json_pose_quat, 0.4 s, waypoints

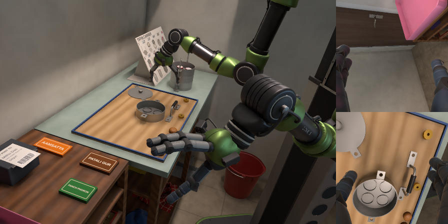R 394 -530 152, -17 -16 -97, -97 20 14, 117, tips 0 -68 146, 12 67 147, -12 67 147. L 565 317 324, 92 19 -34, -33 -6 -94, 126, tips 0 75 145, 12 -74 147, -12 -74 147. Base. Camera 672 670 663, -22 -84 -49, -97 19 12
{"right": {"position": [0.394, -0.530, 0.152], "rotation": [0.117, 0.634, -0.764, 0.007], "gripper": 0.117, "thumb": [0.000, -0.068, 0.146], "index": [0.012, 0.067, 0.147], "middle": [-0.012, 0.067, 0.147]}, "left": {"position": [0.565, 0.317, 0.324], "rotation": [0.446, -0.632, 0.519, -0.364], "gripper": 0.126, "thumb": [0.000, 0.075, 0.145], "index": [0.012, -0.074, 0.147], "middle": [-0.012, -0.074, 0.147]}, "base": [0.000, 0.000, 0.000]}

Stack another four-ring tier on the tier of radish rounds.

{"right": {"position": [0.448, -0.455, 0.111], "rotation": [0.104, 0.736, -0.663, 0.094], "gripper": 0.126, "thumb": [0.000, -0.076, 0.144], "index": [0.012, 0.075, 0.145], "middle": [-0.012, 0.075, 0.146]}}
